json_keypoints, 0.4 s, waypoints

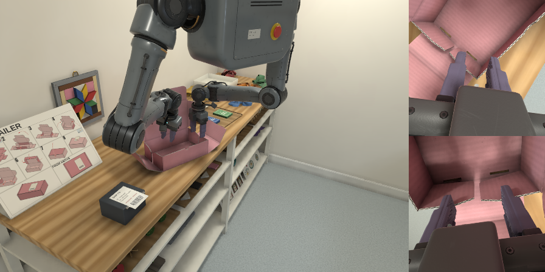R 354 -141 928, 1 0 -100, 100 0 1, 62. L 300 74 994, 29 -11 -95, -85 -48 -21, 30. Base. Camera -616 671 1586, 66 -58 -47, -65 -76 3
{"right": {"points": [353.5, -140.2, 1047.5, 313.0, -140.5, 927.3, 395.5, -140.8, 927.8]}, "left": {"points": [264.9, 86.5, 1108.3, 278.8, 61.4, 989.2, 321.3, 85.7, 999.5]}, "base": [0.0, 0.0, 0.000]}

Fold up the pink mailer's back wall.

{"right": {"points": [351.4, -139.9, 1042.5, 310.8, -140.1, 922.3, 393.3, -140.3, 922.8]}, "left": {"points": [265.6, 184.4, 1121.4, 303.0, 154.0, 1008.7, 335.6, 189.8, 1020.9]}, "base": [0.0, -0.1, 0.000]}
